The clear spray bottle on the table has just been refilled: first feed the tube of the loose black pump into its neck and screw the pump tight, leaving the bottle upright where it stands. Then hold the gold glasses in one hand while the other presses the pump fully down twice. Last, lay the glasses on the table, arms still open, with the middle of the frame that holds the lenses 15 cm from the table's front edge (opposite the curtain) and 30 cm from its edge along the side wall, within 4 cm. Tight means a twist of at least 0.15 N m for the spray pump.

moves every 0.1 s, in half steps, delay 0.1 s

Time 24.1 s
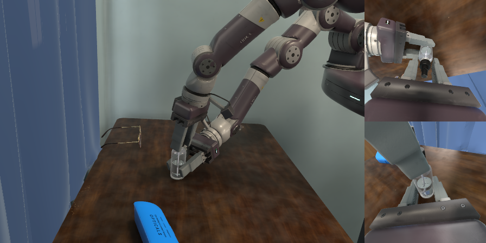C520 R501602436434534433428500570038e579527492 L504586438478597510460500408036e570485429

L501500497500410500500
L502498499498412501500
L502498499498412501500
L502498499500410500500
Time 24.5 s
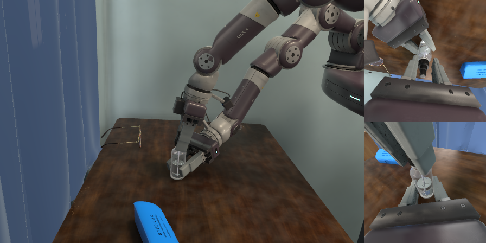C520 R501602436434534433428500570038e579527492 L504586437477597494523500403036e570486434

L504498498500414500500
L504498498500428500500
L503498501500450500487
L503498501500490500500
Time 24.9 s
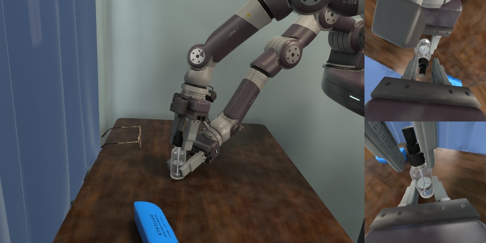C520 R501602436434534433428500570038e579527492 L504587437484597483572500430035e569490437

L504498498500528500500
L504500498500556500496
L504500498500570500500
L504500500500576500500
